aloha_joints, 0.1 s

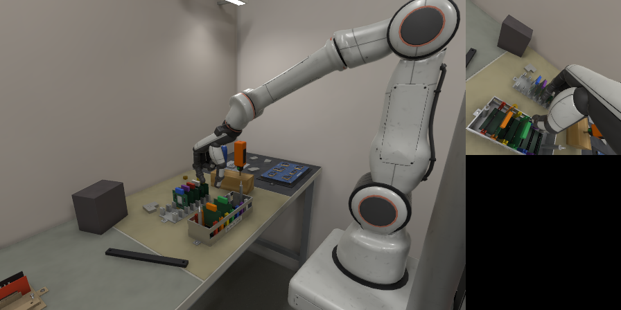R joints -7 -8 127 -8 29 -7, 553 82 154, -1 -1 -100, 99 12 -1, 25, tips 22 34 178, 21 100 178, 9 61 106, -14 57 94, -30 55 84. Torso joints 432. Base. Camera -31 611 494, 64 -71 -30, -74 -67 -1
[-0.125, -0.141, 2.211, -0.141, 0.500, -0.116, 0.19, 0.022, 0.034, 0.178, 0.021, 0.100, 0.178, 0.009, 0.061, 0.106, -0.014, 0.057, 0.094, -0.030, 0.055, 0.084, 0.432, 0.000, 0.000, 0.000]

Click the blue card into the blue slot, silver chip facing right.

[-0.145, -0.020, 2.090, -0.168, 0.499, -0.076, 0.19, 0.021, 0.033, 0.177, 0.021, 0.099, 0.178, 0.009, 0.061, 0.106, -0.014, 0.057, 0.094, -0.030, 0.056, 0.084, 0.432, 0.000, 0.000, 0.000]
